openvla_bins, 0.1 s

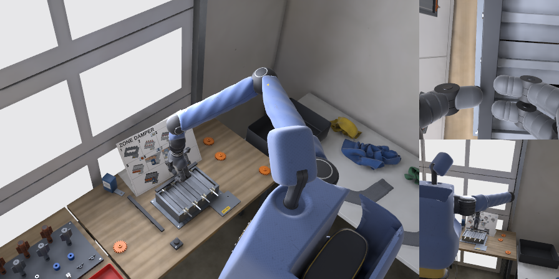R -162 184 2074, -6 68 73, 70 55 -45, 10, tips 0 -19 159, 15 14 160, -15 14 160. Base. Camera 1736, 5 -69 -72

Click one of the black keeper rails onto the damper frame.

128 131 130 128 128 128 0 128 128 128 128 128 128 128 128 128 128 128 128
